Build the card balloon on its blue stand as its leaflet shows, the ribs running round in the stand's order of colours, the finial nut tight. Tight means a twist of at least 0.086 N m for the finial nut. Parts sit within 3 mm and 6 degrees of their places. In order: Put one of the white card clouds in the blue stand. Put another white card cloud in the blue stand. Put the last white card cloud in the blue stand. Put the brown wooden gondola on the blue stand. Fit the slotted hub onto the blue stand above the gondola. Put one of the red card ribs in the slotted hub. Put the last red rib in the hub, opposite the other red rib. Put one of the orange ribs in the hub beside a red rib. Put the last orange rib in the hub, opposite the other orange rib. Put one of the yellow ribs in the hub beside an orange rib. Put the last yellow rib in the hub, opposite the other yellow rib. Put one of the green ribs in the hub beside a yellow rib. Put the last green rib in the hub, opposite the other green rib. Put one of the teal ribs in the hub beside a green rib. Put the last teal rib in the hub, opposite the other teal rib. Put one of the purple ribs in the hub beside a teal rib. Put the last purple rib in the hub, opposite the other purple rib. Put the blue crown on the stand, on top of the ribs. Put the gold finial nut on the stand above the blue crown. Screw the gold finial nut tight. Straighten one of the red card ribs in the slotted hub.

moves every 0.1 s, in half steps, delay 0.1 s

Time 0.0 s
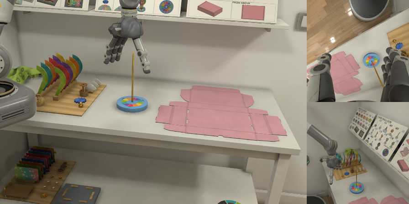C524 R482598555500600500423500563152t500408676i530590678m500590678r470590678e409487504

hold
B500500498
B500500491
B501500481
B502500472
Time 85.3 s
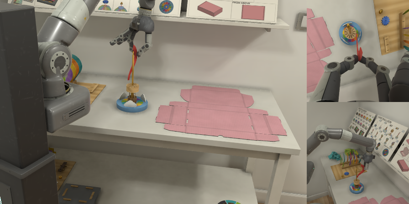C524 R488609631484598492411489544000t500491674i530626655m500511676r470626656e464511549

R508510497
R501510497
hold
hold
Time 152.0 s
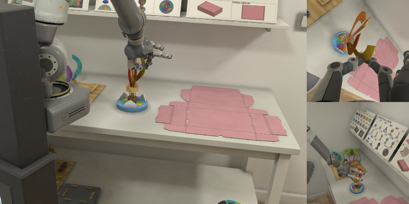C524 R494614590513582555582460541000t500504667i530624656m500520678r470626656e444484501

hold
hold
R496500500504506500500
R493500500507512500500
R493500497509512499500
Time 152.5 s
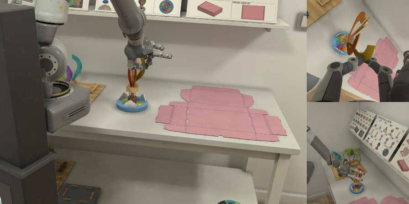C524 R494614590514582556583459539000t500504667i530624656m500520678r470626656e443484501

R495502496509510499500
R498508497504508500500e507500496
R499510498
R500508500
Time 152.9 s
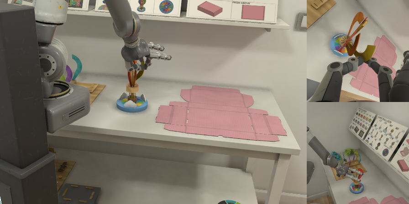C524 R493615590519578559585457530000t500505667i530624656m500520678r470626656e443483500

R500506500
R501504497
R501502494
R503502493497500499500
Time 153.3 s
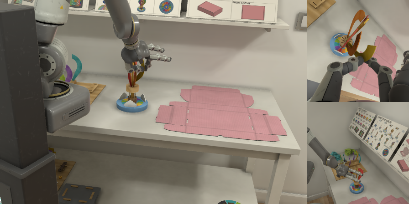C524 R493617589519578559585457530000t500505667i530624656m500520678r470626656e445484500

R503500493
R504500495499500498500
R504502495499498498500
R506500501496490498500
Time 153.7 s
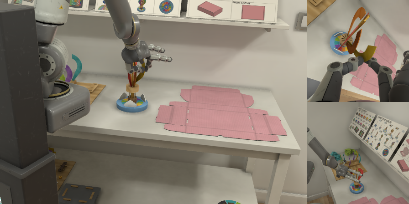C524 R494617588519579558585457530000t500505667i530624656m500520678r470626656e444484500

R510498508493482497500
R512496511492478495500
R510496512491474494500e512504511
R511496517492468491500e510504520
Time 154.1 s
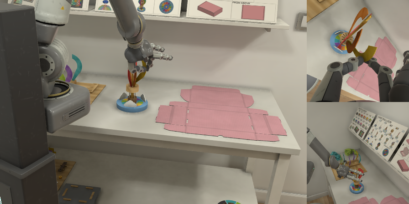C524 R495616589515581557580456541000t500505667i530624656m500520678r470626656e447484500

R507496519489468490500
R496496517485484488500
R485496514483496485500
R479496516485500484500
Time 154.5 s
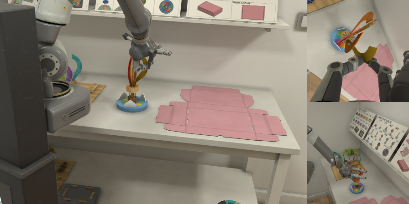C524 R497615593510584553567455559000t500505667i530624656m500521678r470626656e447485504

R482500513489500486500
R489504509492500491500
R493506504495500496500
hold
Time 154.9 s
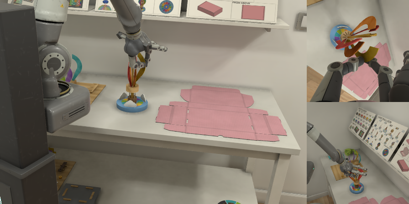C524 R494614595519587546562453563000t500506666i530624656m500521678r470626656e441484507

hold
hold
hold
Re509502499
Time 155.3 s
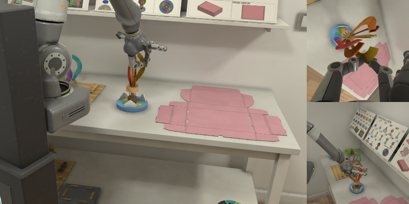C524 R494614596520587545562453563000t500506666i530624656m500521678r470626656e440484507

hold
Re512502497
R496506500
Re513502494
